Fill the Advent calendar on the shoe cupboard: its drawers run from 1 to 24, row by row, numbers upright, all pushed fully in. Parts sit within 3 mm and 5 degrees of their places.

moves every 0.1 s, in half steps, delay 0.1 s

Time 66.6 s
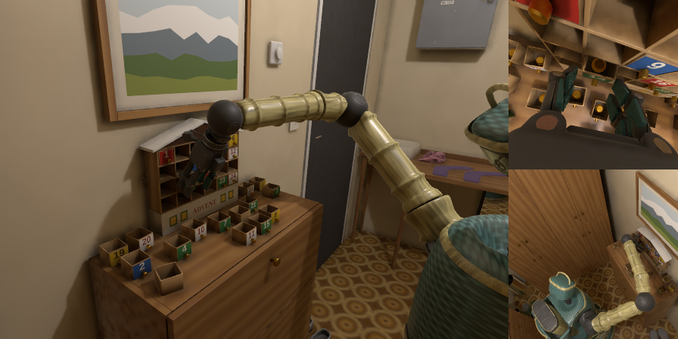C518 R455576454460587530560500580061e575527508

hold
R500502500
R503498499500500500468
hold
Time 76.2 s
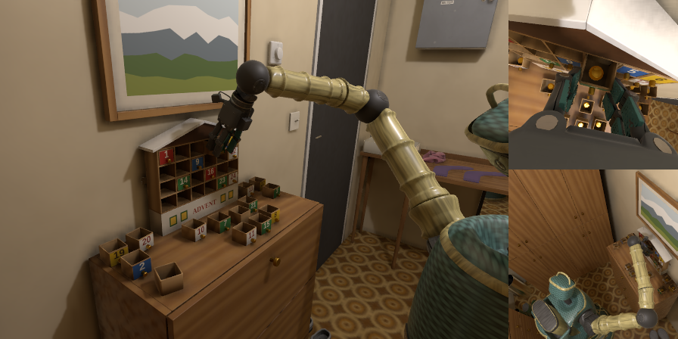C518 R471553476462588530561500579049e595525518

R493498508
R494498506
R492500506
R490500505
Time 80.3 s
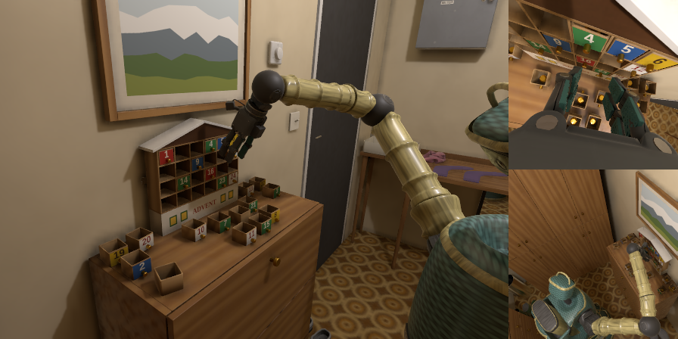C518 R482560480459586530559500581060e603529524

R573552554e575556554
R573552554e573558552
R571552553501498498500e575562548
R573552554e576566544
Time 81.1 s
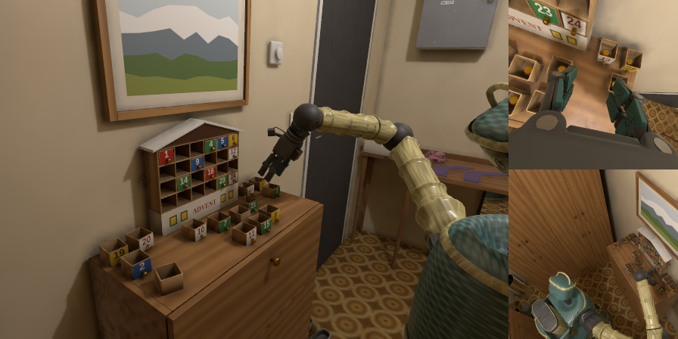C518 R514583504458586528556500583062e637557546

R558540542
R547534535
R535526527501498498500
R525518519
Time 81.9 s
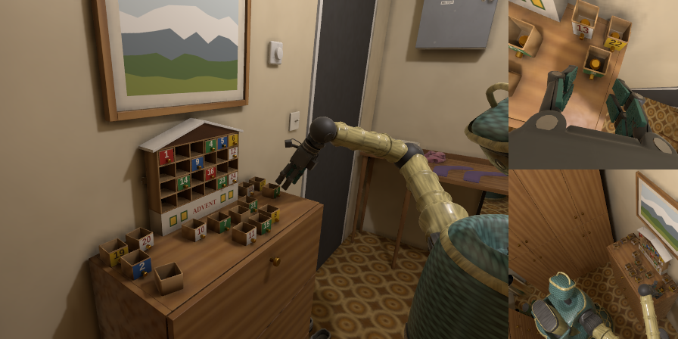C518 R528593515458587527554500584062e655578552

hold
R496512501
R491526503
R485540506
R480546508501502503500
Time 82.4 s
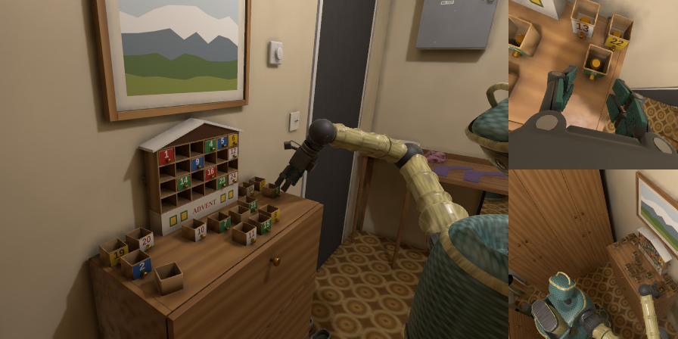C518 R527596516459587527555500584062e654578552

R478540510
R477528511500500500500
R482514511
R487506506
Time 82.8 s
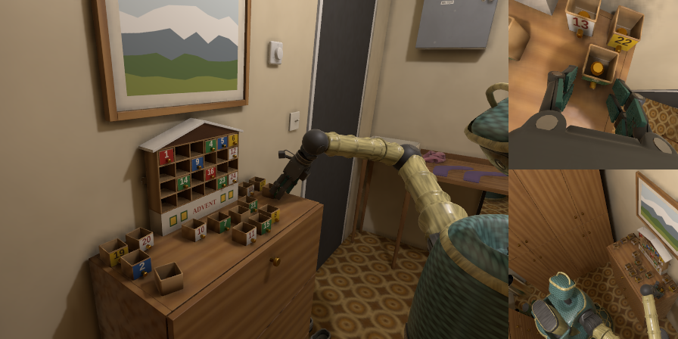C518 R523604518458587528555500583062e653580552

R495502503
hold
hold
R501498498500500500475
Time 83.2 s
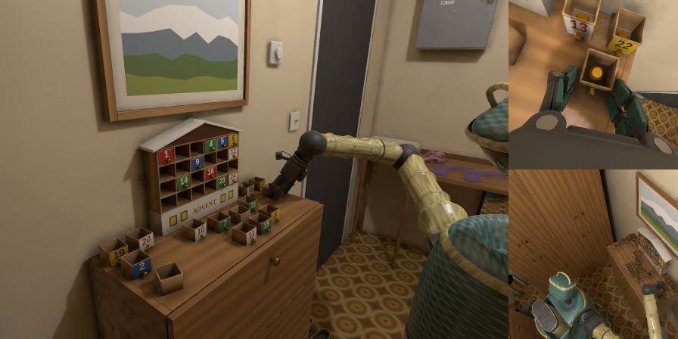C518 R521605519458587528555500583062e652579552

hold
hold
hold
hold
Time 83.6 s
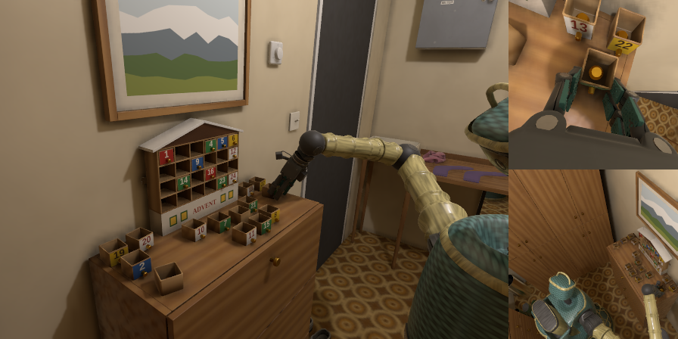C518 R521605519458587528555500583049e652579552

hold
R499486497e496500501
R497470497
R488450485502502501500
R478434472501504503500
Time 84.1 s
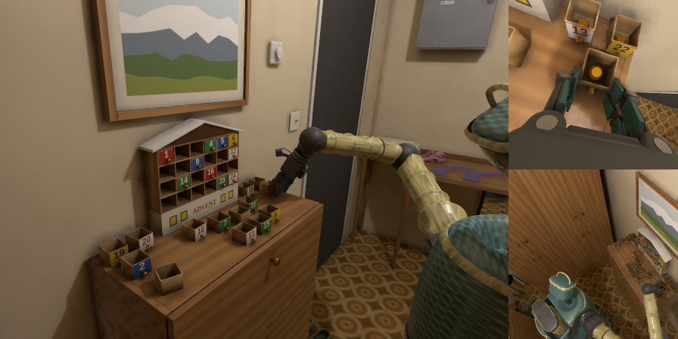C518 R521601519458587528555500583049e651579552

R462430449503504503500
R452434436503504505500
R442440428504506506500e427416472
R440446425504506506500
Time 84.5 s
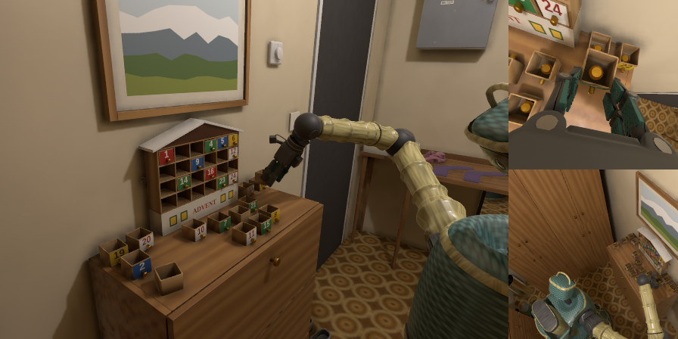C518 R512587508457585531558500581049e641563548

R439452423504506506500
R441452424503506505500
R441450424502506507500e425430452
R439450423504506508500e424434449
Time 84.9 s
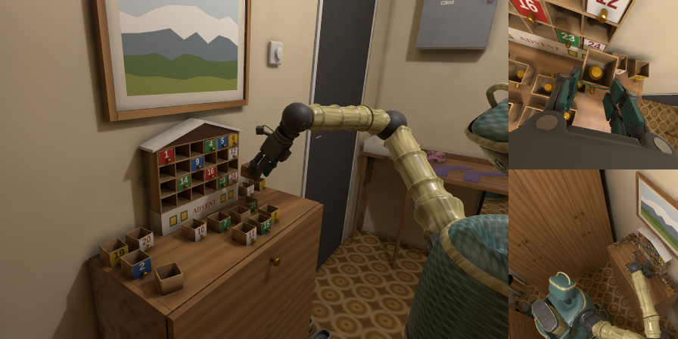C518 R499576491456583535563500578049e625545539

R439452423504506506500e426436444
R442450422504506506500e430438439
R442450422504506506500e433442436
R440452425504506508500e435446434
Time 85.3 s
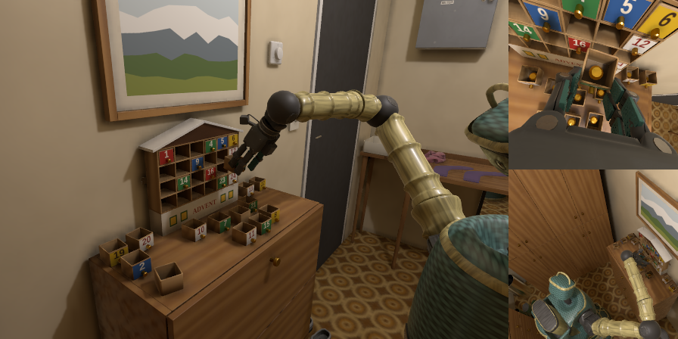C518 R487565474455580540566500575049e609530527

R442454432503504505500e439454437
R447460442503504505500e446464442
R452470461503504505500e454474453
R455478477e465484465
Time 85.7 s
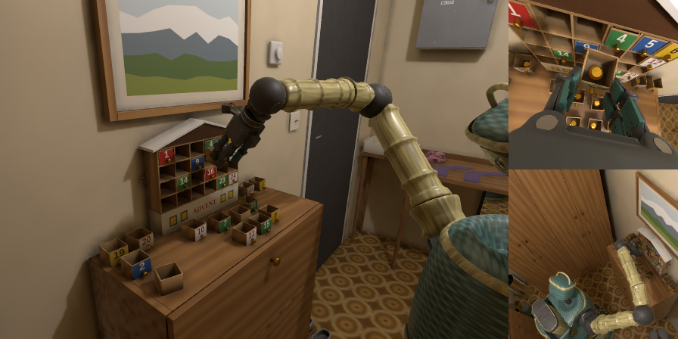C518 R475556461454578543569501572049e595520513

R466486493501500503500e477494482
R480494504
R492498506
hold
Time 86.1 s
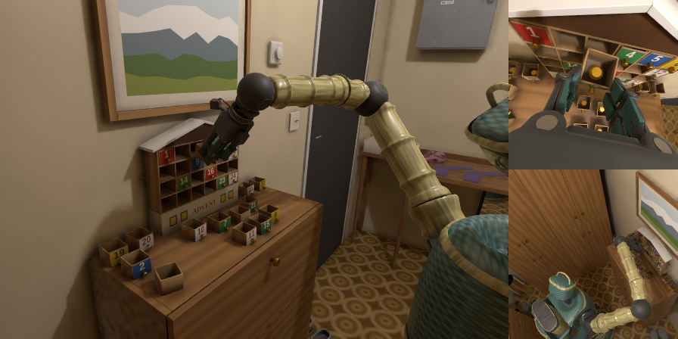C518 R468554460453577544570501572049e589518508

hold
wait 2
R497498501
R494498504
R492500506
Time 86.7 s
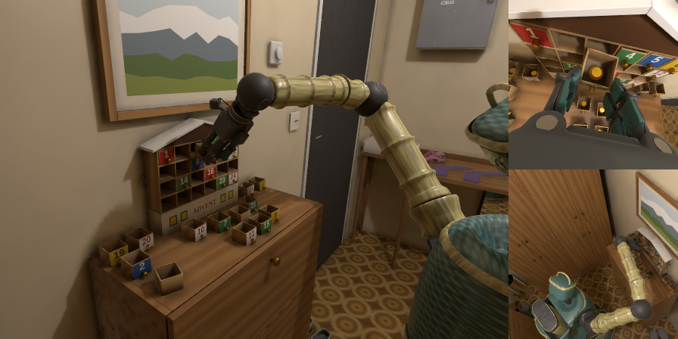C518 R468554460453577544570501572049e589518508

R491500508498500499500
R492500506
R492502504
R492506499
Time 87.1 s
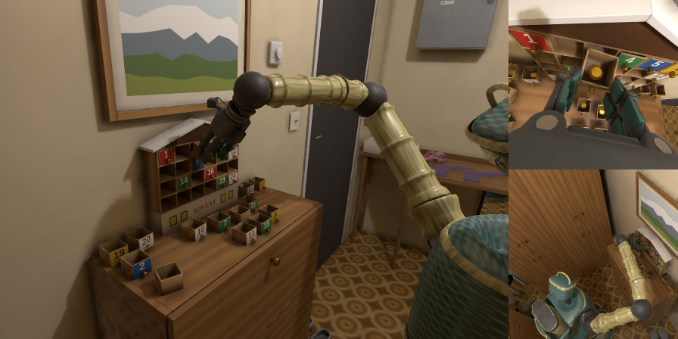C518 R466554461454577543570502572049e589519508

R493508496
R496508494
R497502497499498497500
R493500502497494495500
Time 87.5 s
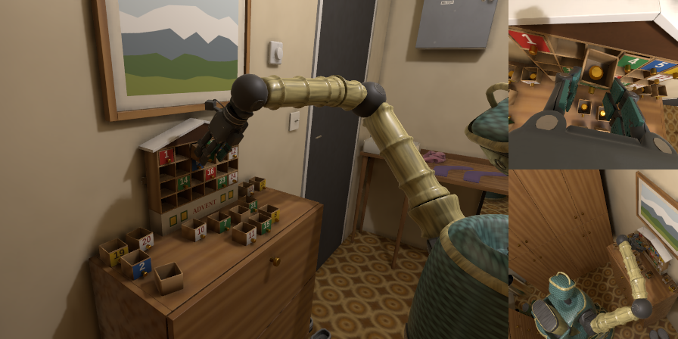C518 R465555461454577544570501571049e588519507

R492498504494492494500
R492498506494492494500
R492496506494490492500e494516513
R492496506494490492500
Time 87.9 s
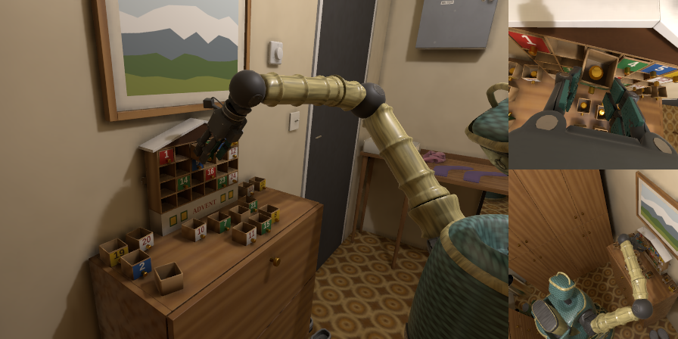C518 R465554462455580540568501574049e587520508

R493496508494492494500
R496496507496492494500
R494496506496492494500
R496496507496492494500
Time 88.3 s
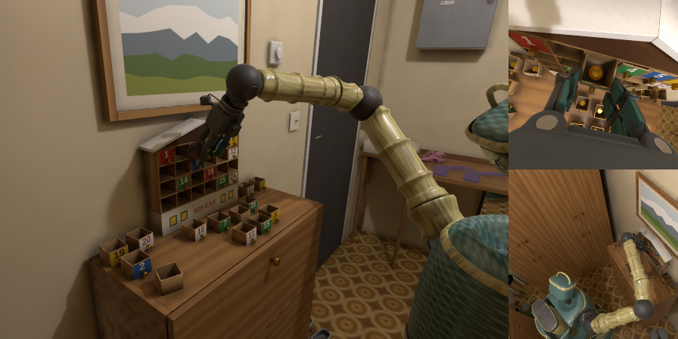C518 R464553464458584535563500577049e586522510

R496494507496494494500
R494494506495496496500
R494496506497498497500
R492498506
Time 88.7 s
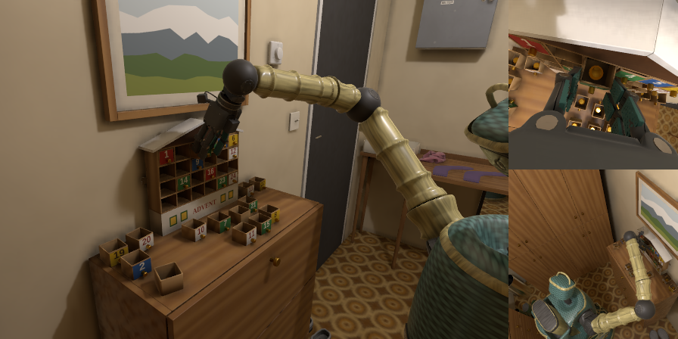C518 R462552466460587530560500580049e586524511

R492500506
R492500506
R494500504
hold
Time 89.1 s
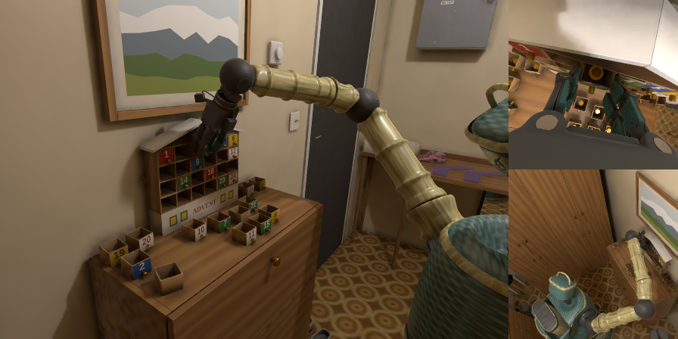C518 R461552468460587529560500580049e585524511

hold
R500498500
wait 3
R501498498
hold
hold
R500498500500498500512
